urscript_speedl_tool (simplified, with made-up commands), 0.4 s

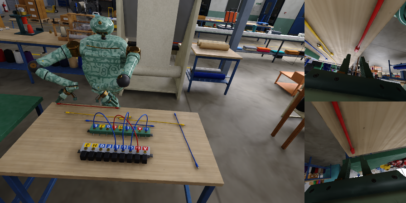R -727 825 1134, -71 70 -4, 5 0 -100, 28. L -239 825 1135, 71 71 -1, -1 2 100, 28. Base. Camera 870, 5 56 83, 100 -9 0

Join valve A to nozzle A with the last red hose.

right: speedl(in_tool([0.044, -0.004, 0.045, -0.03, 0.00, -0.02]), a=5)
right: rq_move(189)
left: speedl(in_tool([0.043, 0.001, 0.042, -0.01, 0.00, 0.01]), a=5)
left: rq_move(189)
set_base([0.000, 0.000, 0.000])
